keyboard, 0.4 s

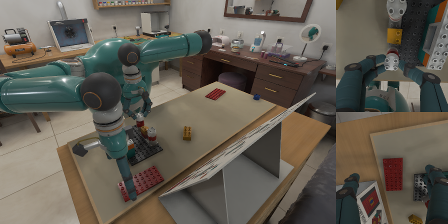R -130 381 289, -1 100 0, -53 -1 85, 126, tips 0 -76 145, 12 74 147, -12 73 147. L -123 387 563, 2 100 2, -81 3 -58, 22, tips 0 20 145, 12 -19 146, -12 -17 146. Base. Camera 1334, -1 56 83, 100 2 0

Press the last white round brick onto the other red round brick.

R> thumb 0 1 0 L> a1 f7 s1 e2 l2 x15
